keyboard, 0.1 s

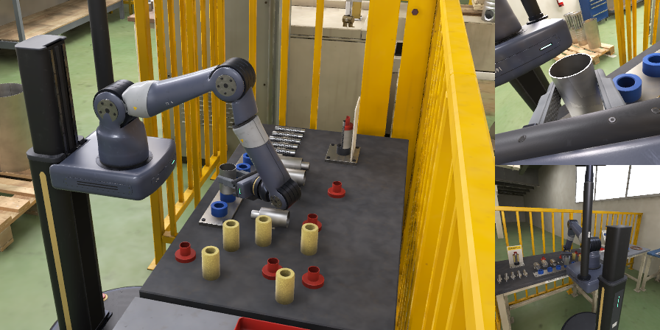R -53 818 1539, -70 13 70, 71 0 71, 48. Base. Camera 908, 0 45 89, 100 0 0

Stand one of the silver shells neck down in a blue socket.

> z15
